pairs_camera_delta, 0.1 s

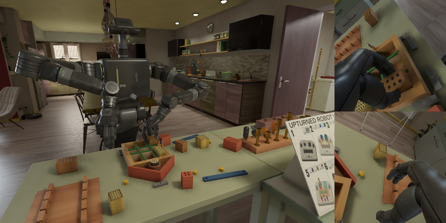R -229 122 749, 1 97 26, 8 26 -96, 66, tips 15 6 125, 24 87 126, 6 87 126, -10 40 66, -21 40 59. L -89 142 968, 0 96 27, 90 -12 42, 29, tips 15 -24 124, 24 -68 126, 6 -69 125, -10 -43 56, -22 -41 51. Base. Camera 462, -1 -97 -26

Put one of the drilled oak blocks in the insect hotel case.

R: position x=+0 y=+0 z=+0 grip=-1 thumb thumb_x=+0 thumb_y=+0 thumb_z=+0 index index_x=+0 index_y=+0 index_z=+0 middle middle_x=+0 middle_y=+0 middle_z=+0 little little_x=-1 little_y=+0 little_z=+0 | L: position x=+0 y=+5 z=+1 grip=-15 thumb thumb_x=+1 thumb_y=-13 thumb_z=-3 index index_x=-2 index_y=+7 index_z=-2 middle middle_x=+0 middle_y=+4 middle_z=-1 ring ring_x=+0 ring_y=+1 ring_z=+0 little little_x=+1 little_y=+0 little_z=+0 | base forward=+0 left=+0 turn_left=+0.0
